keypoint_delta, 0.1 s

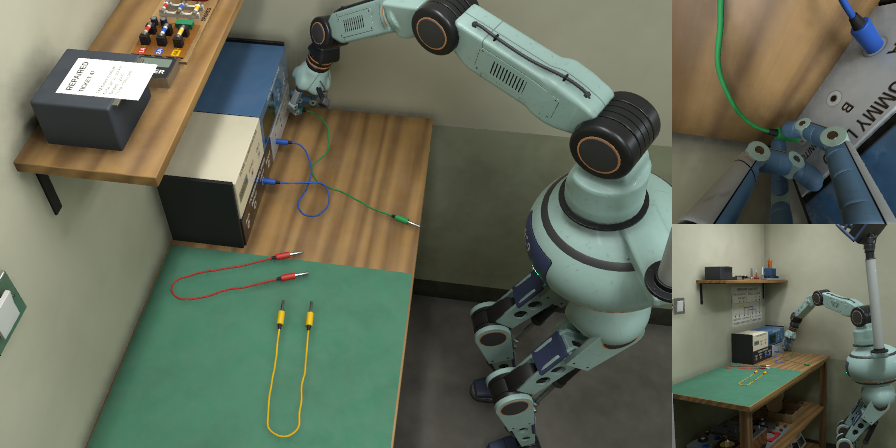R -120 1172 1412, -35 94 6, -92 -35 16, 18, tips 0 29 102, 11 0 142, -12 0 143. Base. Camera 1211, -2 75 66, 100 2 0

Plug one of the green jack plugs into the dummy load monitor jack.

R500500500497498501505501499t500500500i510506499m490506499 B500500500
